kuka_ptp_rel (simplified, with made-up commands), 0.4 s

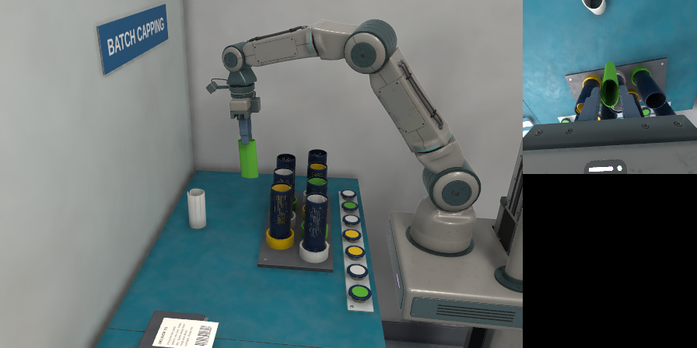R joints -1 30 -25 79 12 79 -20, 582 -141 287, -8 1 -100, -6 -100 -1, 29. Torso joints 488. Base. Camera 369 1061 756, 13 -89 -43, -99 -14 0

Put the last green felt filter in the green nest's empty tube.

PTP_REL {A1 5.73, A2 -3.72, A3 -1.83, A4 -0.29, A5 -2.72, A6 5.48, A7 -6.98}
GRIP(25.3)
